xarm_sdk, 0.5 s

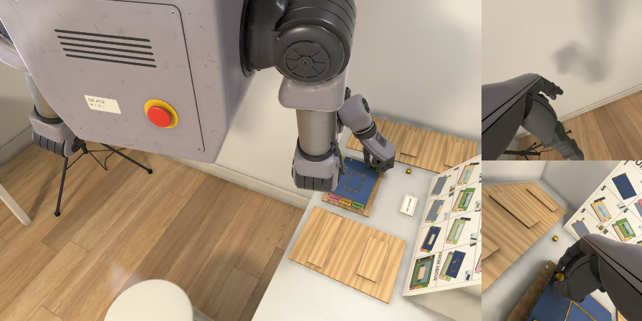R 423 -407 781, 0 6 -100, -10 -99 -6, 15, tips 13 32 123, 22 62 124, 5 62 125, -12 43 56, -28 40 51. L 487 386 893, 0 0 -100, -100 0 0, 96, tips 15 12 123, 26 -105 124, 5 -106 125, -16 -106 122, -40 -102 103. Base. Camera -405 -270 1619, 65 23 -73, 29 -96 -5
right.set_servo_cartesian([422.7, -407.0, 781.1, -176.5, 0.2, -5.5])
right.set_gripper_position(136)
right.move_thumb(12.8, 31.8, 123.5)
right.move_index(21.8, 61.9, 124.5)
right.move_middle(5.0, 62.4, 124.9)
right.move_ring(-11.7, 42.6, 56.2)
right.move_little(-27.7, 40.1, 51.1)
left.set_servo_cartesian([487.1, 385.9, 892.7, -179.9, -0.1, -90.0])
left.set_gripper_position(850)
left.move_thumb(15.0, 12.0, 123.1)
left.move_index(25.9, -105.5, 124.4)
left.move_middle(5.0, -106.2, 125.3)
left.move_ring(-16.1, -106.3, 121.7)
left.move_little(-39.7, -102.0, 103.2)
base.move(0.0, 0.0, 0.0)

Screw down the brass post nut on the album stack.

right.set_servo_cartesian([421.6, -406.3, 780.6, -176.9, -0.6, 9.1])
right.set_gripper_position(190)
right.move_thumb(14.6, 30.4, 124.2)
right.move_index(22.1, 66.3, 125.5)
right.move_middle(5.0, 64.2, 125.4)
right.move_ring(-11.5, 40.4, 66.4)
right.move_little(-27.4, 37.9, 59.3)
left.move_index(25.9, -105.4, 124.4)
base.move(0.2, 0.0, 0.0)
